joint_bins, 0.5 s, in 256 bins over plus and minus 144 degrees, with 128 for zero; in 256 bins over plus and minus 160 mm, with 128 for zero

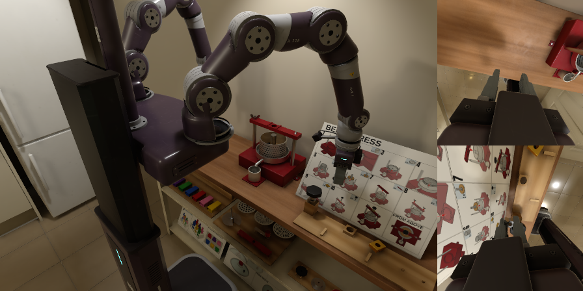R joints 34 43 34 80 -1 22 36, 402 -422 971, 1 -1 -100, -94 -34 0, 16. L joints 3 33 23 106 0 17 1, 418 208 1033, 1 0 -100, 6 -100 0, 45. Torso joints 888. Base. Camera -337 -653 1539, 58 62 -53, 71 -70 -4

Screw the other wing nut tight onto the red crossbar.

116 119 126 133 128 134 102 25 128 128 128 128 128 128 128 122 128 128 128 128
